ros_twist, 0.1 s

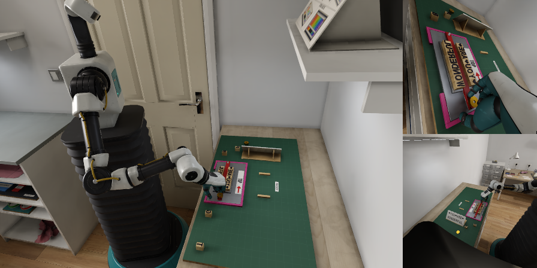R 428 -352 46, 1 0 -100, 90 43 1, 20, tips 15 24 124, 15 74 126, 7 44 68, -10 41 61, -22 40 54. Base. Camera 354 -1086 789, 5 85 -52, 99 -11 -9

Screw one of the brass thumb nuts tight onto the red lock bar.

twist: {linear: {x: 0.014, y: -0.019, z: 0.000}, angular: {x: 0.00, y: 0.00, z: 0.00}}
gripper: {position: 0.019}
thumb: {thumb_x: 0.000, thumb_y: 0.000, thumb_z: 0.000}
index: {index_x: 0.001, index_y: -0.016, index_z: -0.005}
middle: {middle_x: 0.000, middle_y: 0.000, middle_z: 0.000}
ring: {ring_x: 0.000, ring_y: 0.000, ring_z: 0.000}
little: {little_x: 0.000, little_y: 0.000, little_z: 0.000}
cmd_vel: {linear: {x: 0.000, y: 0.000}, angular: {z: 0.00}}
